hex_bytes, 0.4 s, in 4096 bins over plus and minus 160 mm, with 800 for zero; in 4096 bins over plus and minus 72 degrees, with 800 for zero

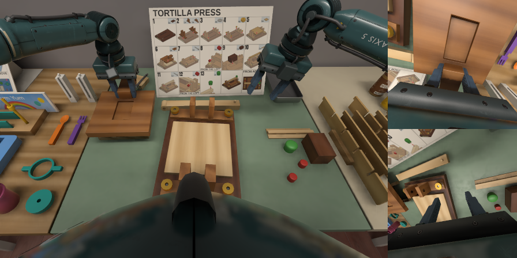R 192 349 417, -25 97 3, 97 25 -7, 60. L -223 412 485, 0 100 1, -100 0 -3, 42. Base. Head 0 51. Camera 504, 0 78 63, 100 0 0

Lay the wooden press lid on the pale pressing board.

80080080080080080074E9CC47A5067FF802830B5C800800800800800
